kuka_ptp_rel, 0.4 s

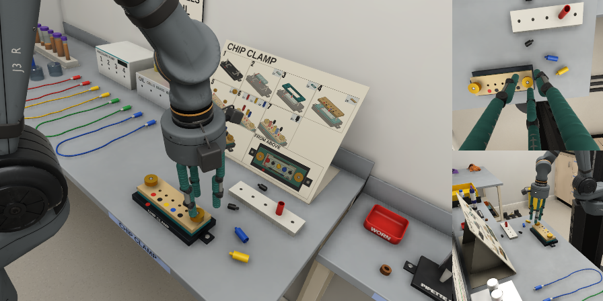R joints 59 19 5 138 -7 33 120, 198 -402 80, 4 -15 -99, -48 -87 11, 42. Torso joints 695. Base. Camera -195 -233 502, 72 -39 -57, -40 -91 10

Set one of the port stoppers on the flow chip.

PTP_REL {A1 3.92, A2 -6.15, A3 -3.84, A4 6.63, A5 4.98, A6 -10.89, A7 -16.94}
